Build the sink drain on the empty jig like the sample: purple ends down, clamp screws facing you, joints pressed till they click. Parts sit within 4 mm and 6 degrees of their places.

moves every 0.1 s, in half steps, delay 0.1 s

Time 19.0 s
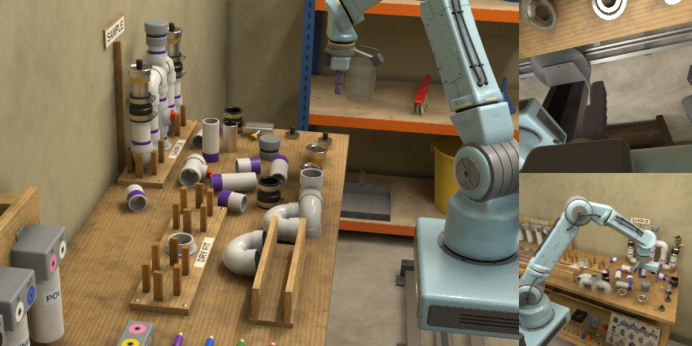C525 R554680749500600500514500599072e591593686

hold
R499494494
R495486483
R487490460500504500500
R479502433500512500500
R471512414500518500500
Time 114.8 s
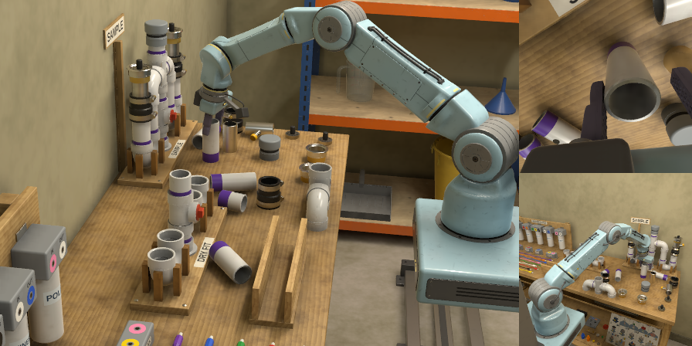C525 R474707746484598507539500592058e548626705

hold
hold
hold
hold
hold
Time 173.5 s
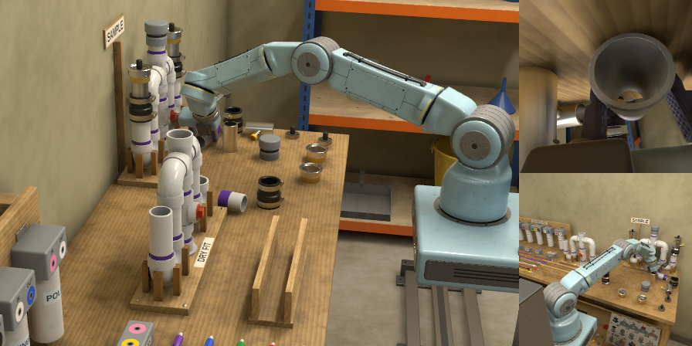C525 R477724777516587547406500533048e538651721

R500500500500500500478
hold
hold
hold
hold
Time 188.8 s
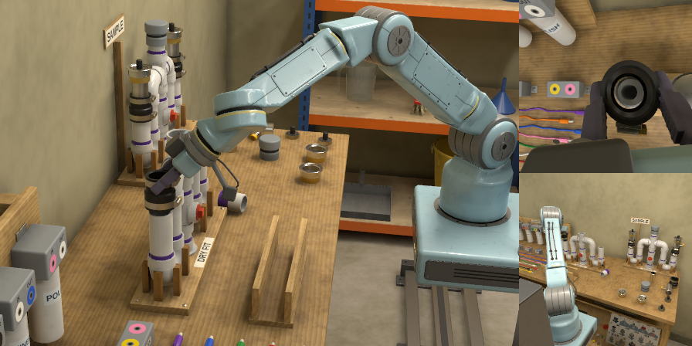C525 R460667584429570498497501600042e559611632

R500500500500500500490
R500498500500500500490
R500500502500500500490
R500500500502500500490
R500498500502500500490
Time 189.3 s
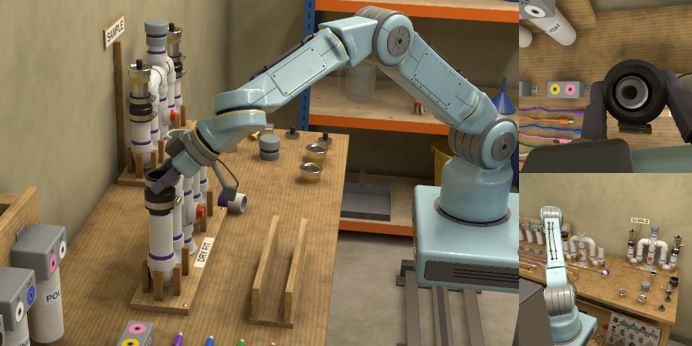C525 R460667584429570498497501600047e559611632

hold
R500502500498498500500
R502508500498492502500
R504512501499488504500
R502512502
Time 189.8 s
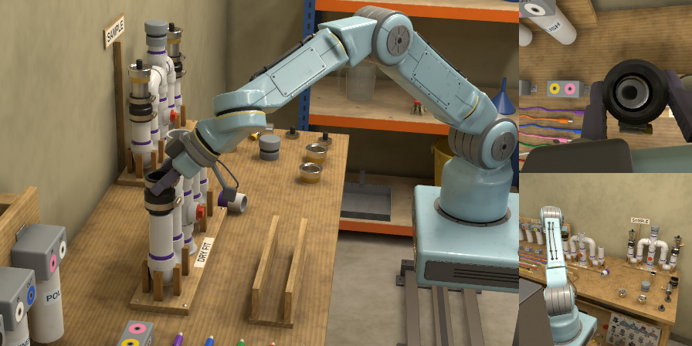C525 R460668584428570495493501600048e559610633

R500514500
R500518500
R502518500
R500518500
R500520500
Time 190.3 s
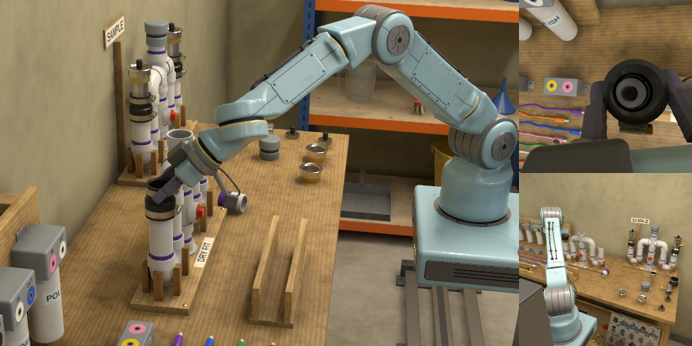C525 R460673584428569493491501600048e559611632

R500522500
R500526500500500498500
R498528500499500496500
R498538500499500494500
R496542499497502492500
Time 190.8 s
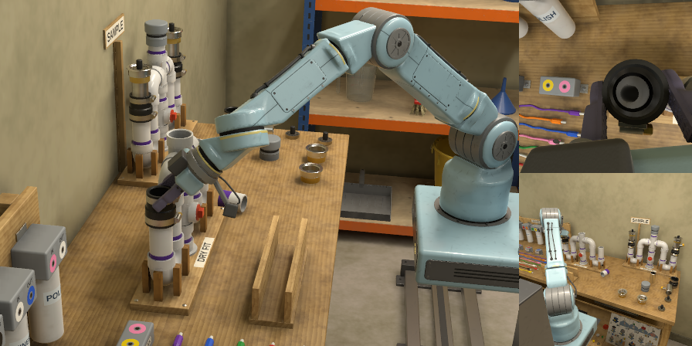C525 R460677584428569493491501600048e558612631

R496538499
R496546499495502493500
R494550499
hold
hold
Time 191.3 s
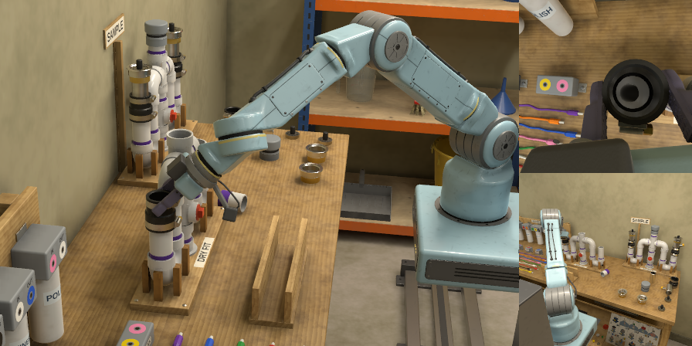C525 R460678584428569494491500600048e557613631

R498532498495502495500
R498516500498500498500
R500506502
R500500502498500500500
R500498502
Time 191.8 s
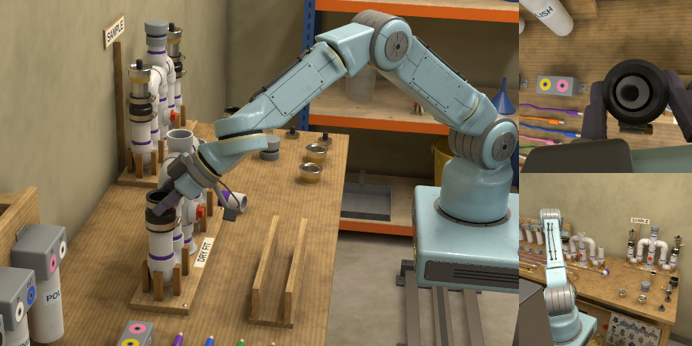C525 R460678584428569493491500600048e558612631

hold
R500498500500502500500
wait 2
R500498500
hold
R500498500500500500510
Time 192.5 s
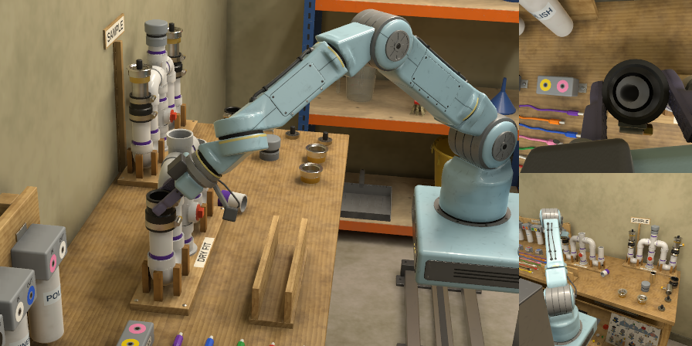C525 R460678584428569494492501600048e558612631

R500498500500500500508
hold
hold
hold
R500500500
R500480498
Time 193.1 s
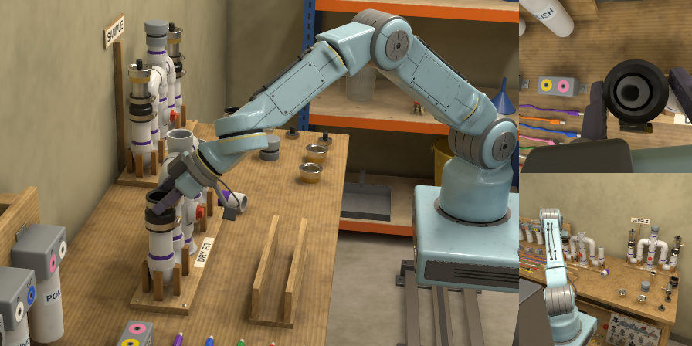C525 R460677584428569494492501600056e558612631

R500446498
R510420498498504498500
R524412498497508494500e520468521
R546434507495512493500e530460519
R565472526494516491500
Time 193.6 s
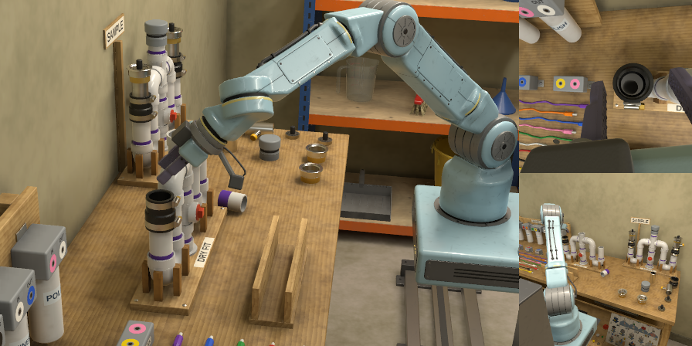C525 R465659584430571496497503600056e563605635

R567502552494518491500
R548518581494518491500
R531524602494520489500
R522524606494520489500
R520524606494520491500
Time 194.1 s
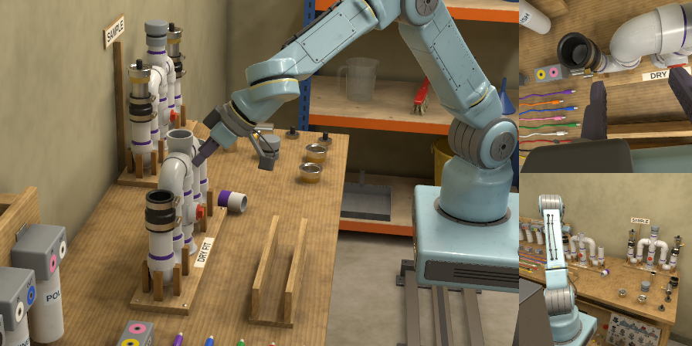C525 R478663606437577503516509598056e573593646

R518524607494522491500
R516524607494522491500
R514522607494522491500
R512522608494524491500
R512522606496524490500
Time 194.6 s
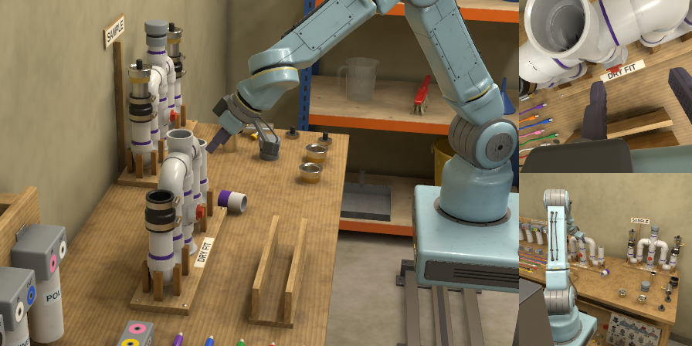C525 R482669635445583511537512592056e576588657

R512524606496524490500
R512524608496524490500
R512522608497526492500
R510522608497526492500e492500540
R510522608497526492500
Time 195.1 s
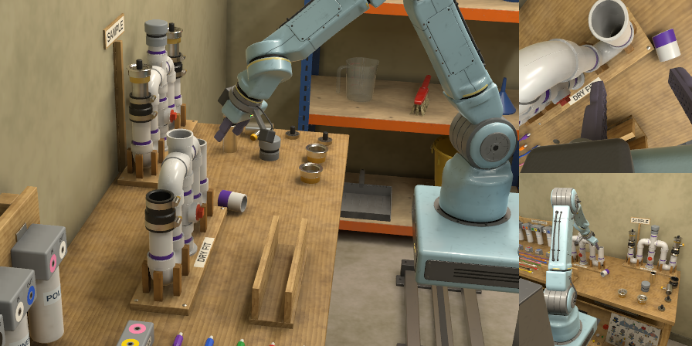C525 R486675664455587520558512580056e576587666

R508524610499528492500
R510522608499526494500
R510522606499526494500
R510522608499526494500
R508522606501526494500
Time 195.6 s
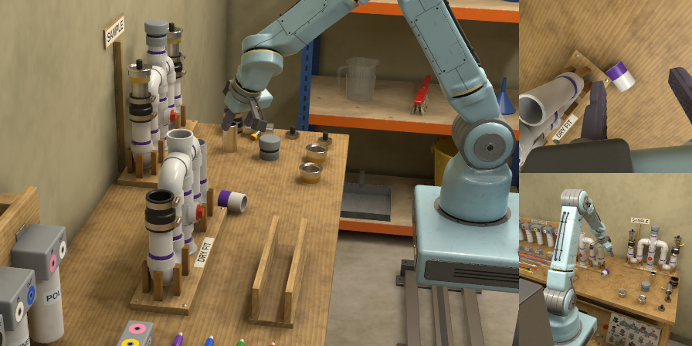C525 R488682694467590528577509563056e572589676

R508522606501526496500
R506522607501528496500
R506522607501528496500
R504522609502526498500
R504522609504526497500e473528547
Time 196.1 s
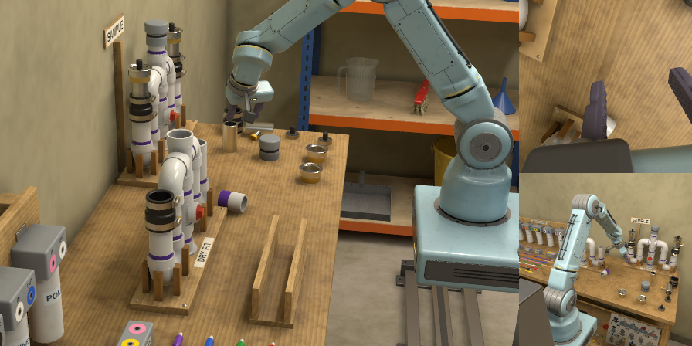C525 R490688724479591536591505541056e564595685

R504520607504524497500e471532547
R500522608504524497500e469534544
R500522608504524497500
R496522608504524497500
R494520609506524499500
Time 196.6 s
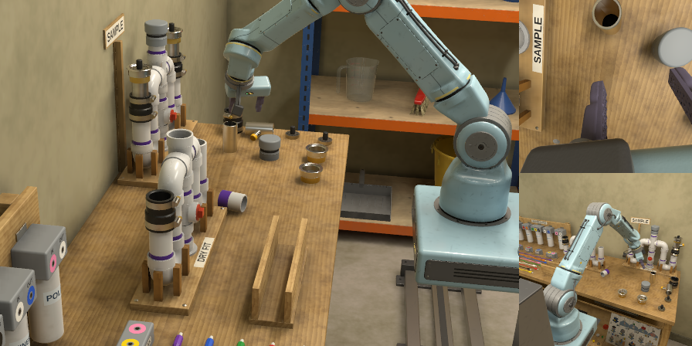C525 R490693754491590543598501519056e556605698

R487520604506522499500
R481520603506522499500
R475522604506520499500
R472524602506520501500
R475528593504518501500
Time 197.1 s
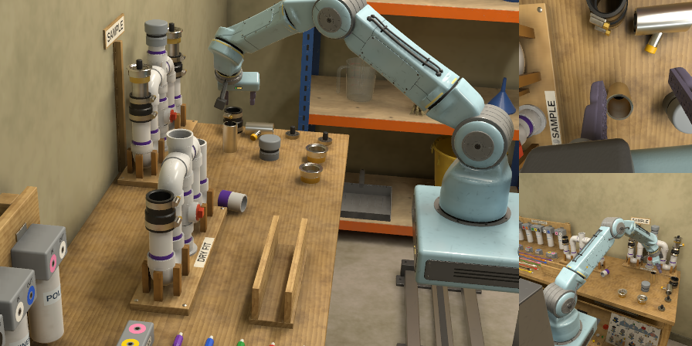C525 R485699782501588548600500499056e545625713

R481532580504514499500
R486528559504508499500
R492524538
R495516521
hold
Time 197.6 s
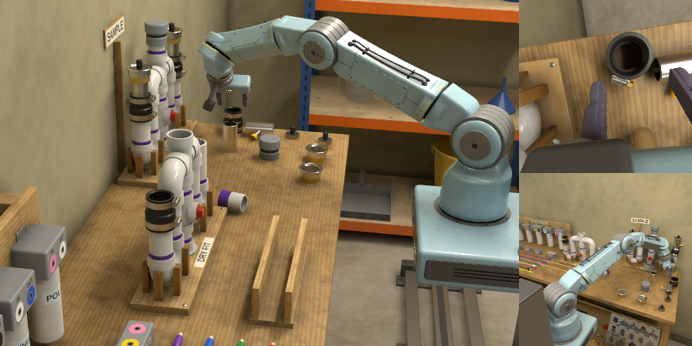C525 R482706796505587550600500492056e541642722

R500502502
hold
R500500500
R500502500500500502510
R498506502498500502500
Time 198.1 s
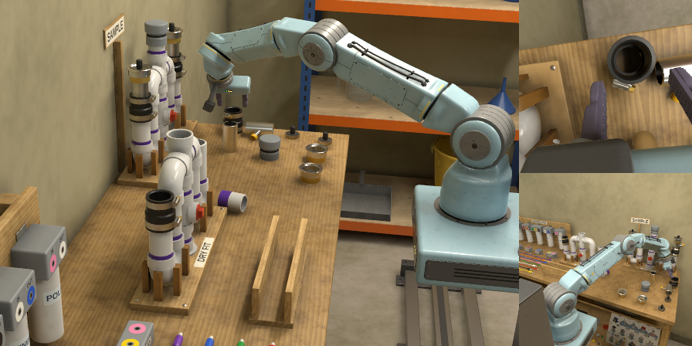C525 R482707797504587550600500492056e542642722

R499510506
R500516510
R501528516
R502544526
R504546526
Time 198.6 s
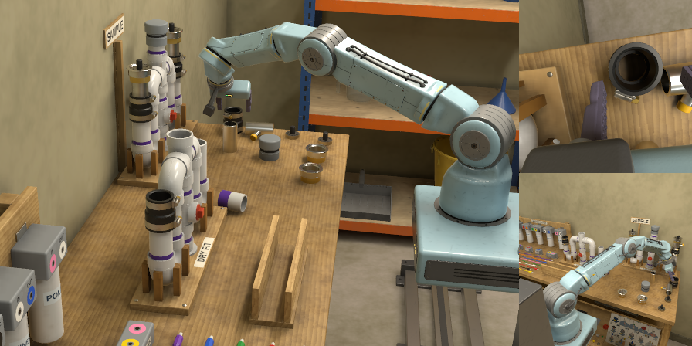C525 R482713800504587549600501492066e541649726

R509528515
R507510505
hold
hold
hold
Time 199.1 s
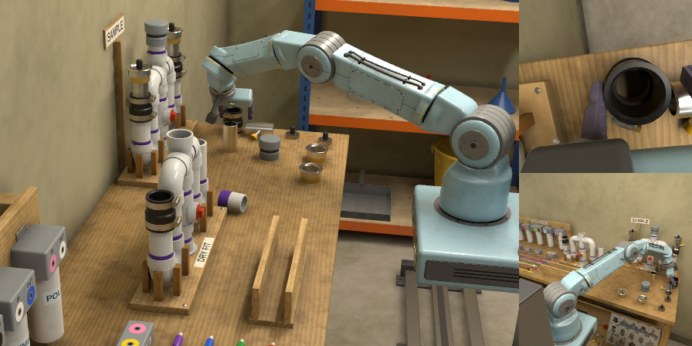C525 R483717803504587549600501492066e542651728

R500498500500500500460
R500498500500500500460
R500500500500500500460
R500500500500500500460
R500500500500500500490
R500502500500500500490
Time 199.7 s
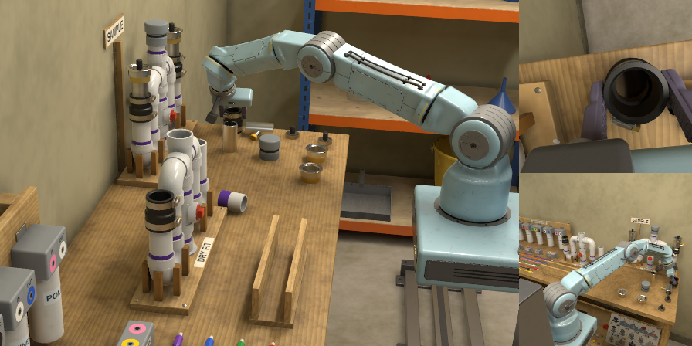C525 R483717803504587549600500492046e542651728

R500502500500500500490
R498502500500500500490
R498496500500500500490
R498468500500500500490
R500434498500498500490
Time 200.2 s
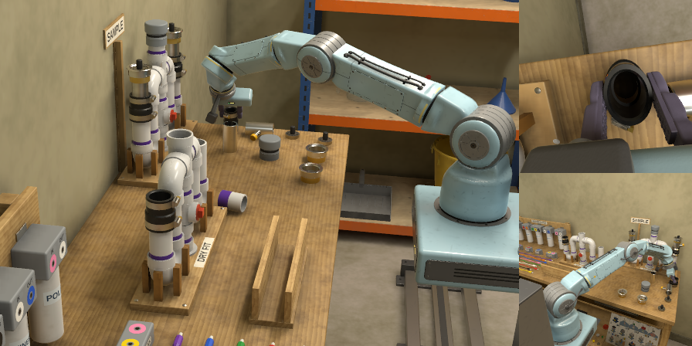C525 R483716803504587549600500492035e542650727

R499412482498490498490
R497414460495482495490
R495430434491472493490e521414470
R494452414489466494500e527412465
R494464406489464494500
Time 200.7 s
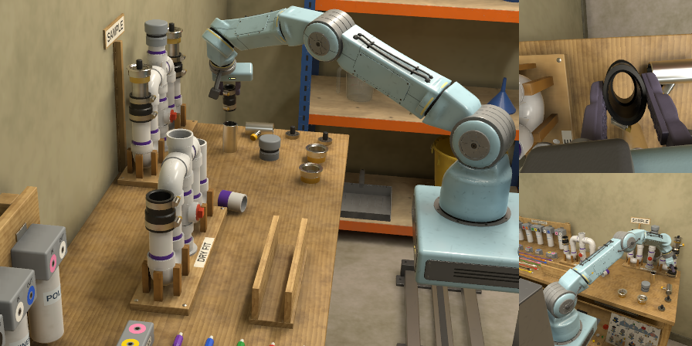C525 R482696792499589545600497508032e547630721

R494468406489464494500
R493472412489464496500
R494474414489464496500
R494476416491464495500
R494476416491462497500
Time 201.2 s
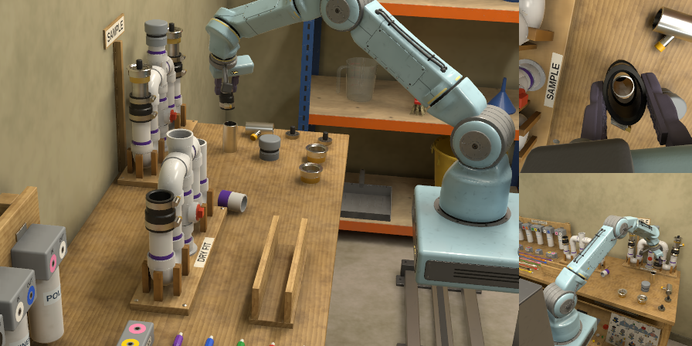C525 R480688767490593534590495542032e554613712

R497476419492462499500
R497478421492462499500
R495478420492462499500
R493478420494462501500
R495478422496464503500
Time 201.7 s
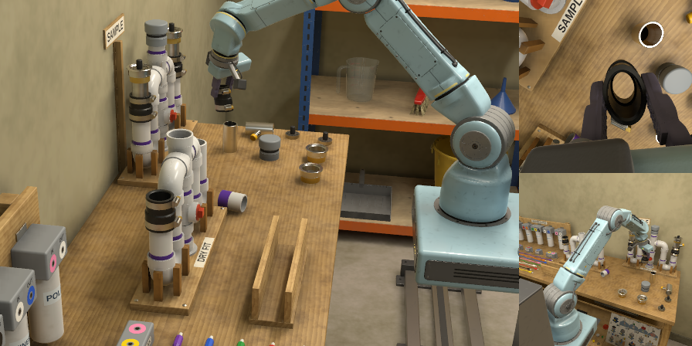C525 R479682745480596522569498572032e561604707

R495478422496464503500
R495478422494462503500e524478496
R495478420495462505500e524480498
R495480422497462507500e521482494
R494480418499462506500e519484491
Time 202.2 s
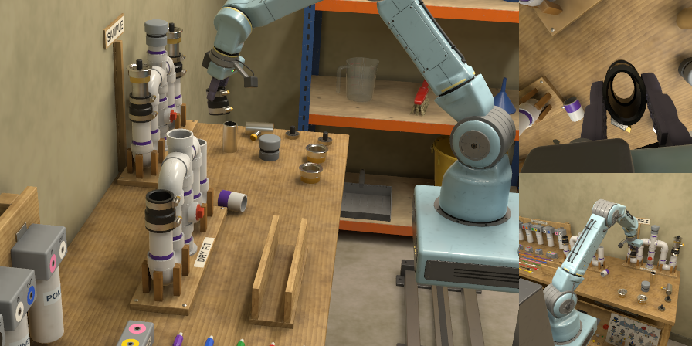C525 R477676723471595509539503592032e567598704

R495480420499464506500
R496478417499464508500
R496478414500462510500
R496480414500464510500
R493480410500464510500
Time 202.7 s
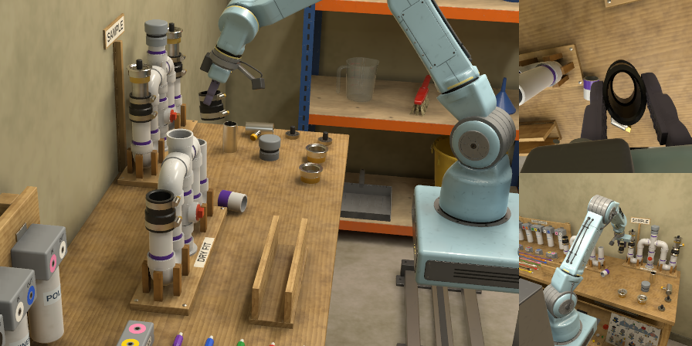C525 R476671700462593497504505600032e571594701

R494480406500464512500
R496482401502464512500
R496482401502464514500
R494488406502470512500
R497496419502478510500
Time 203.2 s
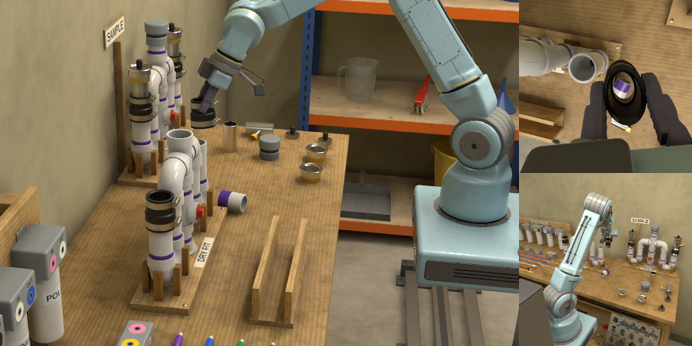C525 R474666673455588484470502596032e571592696

R497506444501488506500
R499512468
R500510486
hold
R500500502500500500490
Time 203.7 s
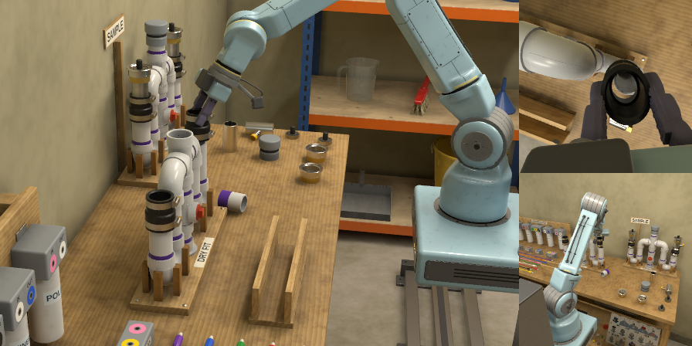C525 R474668662454587482463500593037e569593693

R500500500500500500490
R500500500500500500490
R500500500500500500490
R500500500500500500490
R500498500500500500490
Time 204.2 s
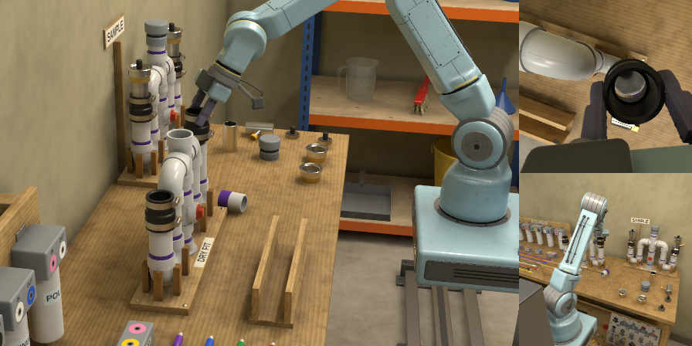C525 R474668662454587481463500593047e569593693

R500498500500500500490
R500498500500500500490
R500502500
R500508502502502500500
R500512502
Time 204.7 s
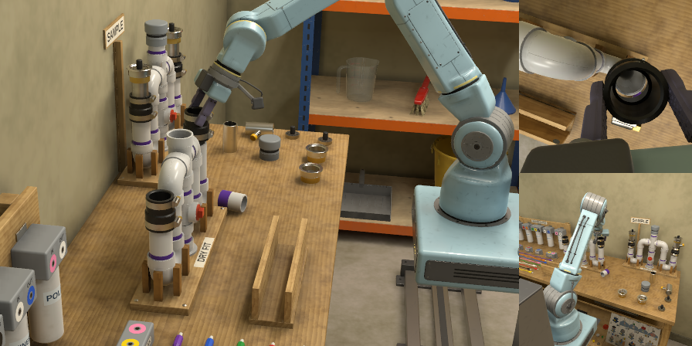C525 R473669663454587482464500593049e569593693

R500512500
R500514500
R500516500
R500518500
R500522500
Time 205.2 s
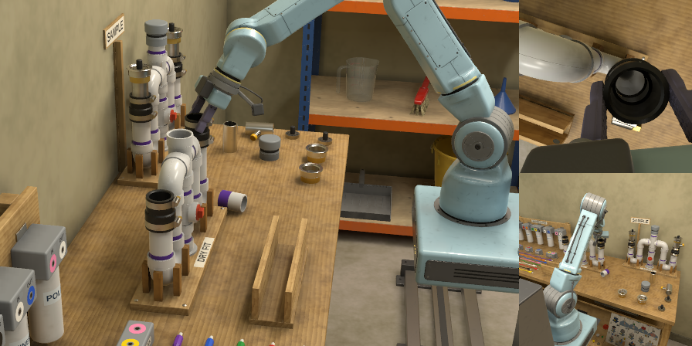C525 R474673663454587483464500593049e567594692

R500522500
R500522500
R498526500500500498500
R498526500497500496500
R496532501495500495500
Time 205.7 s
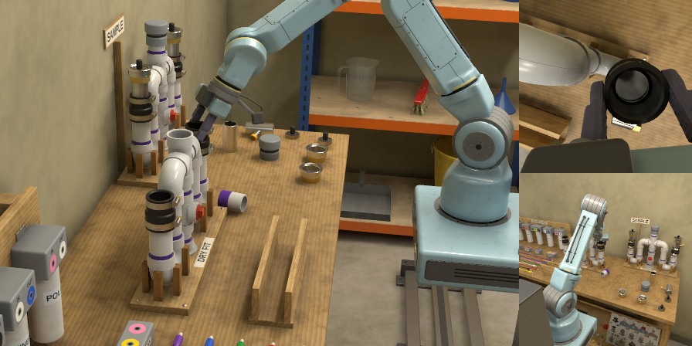C525 R474677663454587483464500593049e566595692

R496532501495500495500
R498534498495500495500
R496538499495500493500
R496542499
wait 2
R498528500495500495500
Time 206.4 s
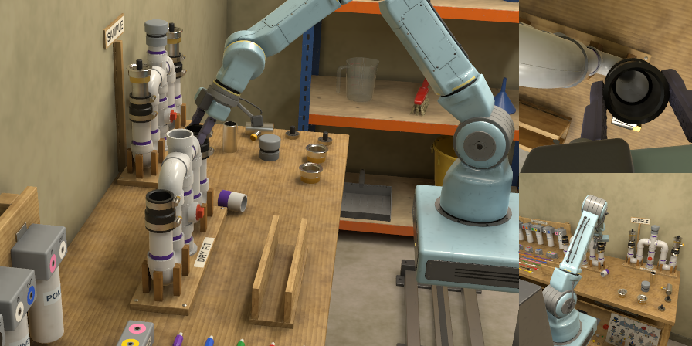C525 R473678663454587482464500593049e565596692

R498514500498500498500
R500504500500500500500
R500498500
R500496500500500502500
hold
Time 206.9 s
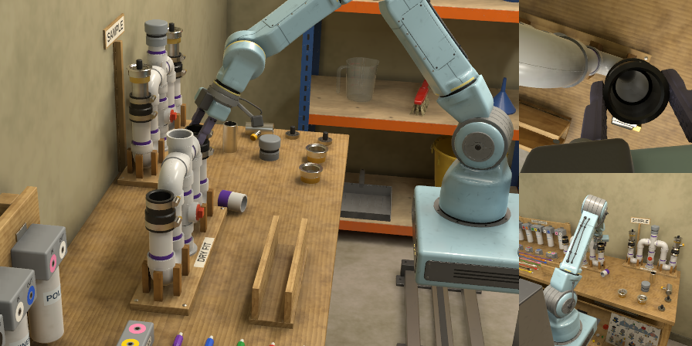C525 R474678663454587482464500593049e566595692

hold
R498498500500500500513
hold
hold
hold
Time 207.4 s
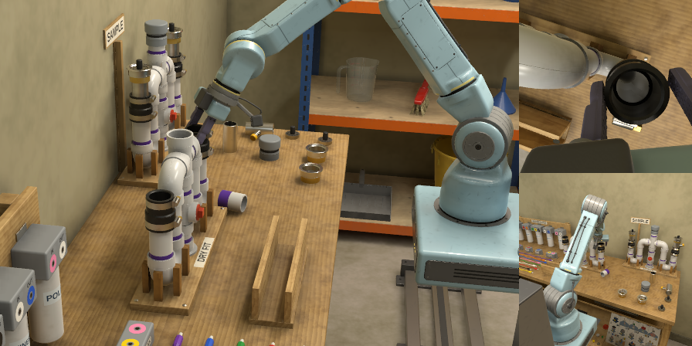C525 R473678663454587483464500593062e565595692

hold
R502500500
R508494499
R519470505500502500500
R529448517500504498500
R532460547499510496500e542478523
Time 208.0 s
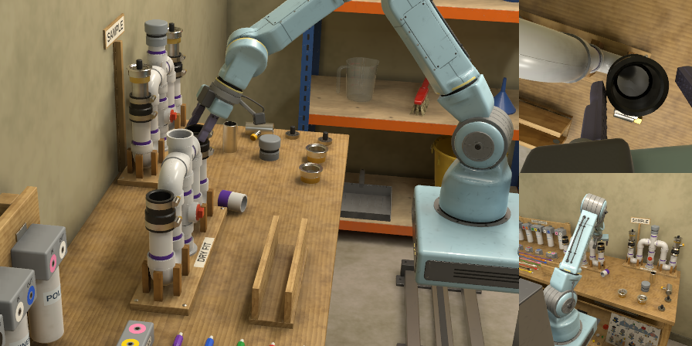C525 R476673663454587483465500594062e571591692

R527490579499514494500e532488533
R518512596499518492500e520496533
R514524599499520492500e510504533
R513534601501520494500e504508534
R511534604501522494500
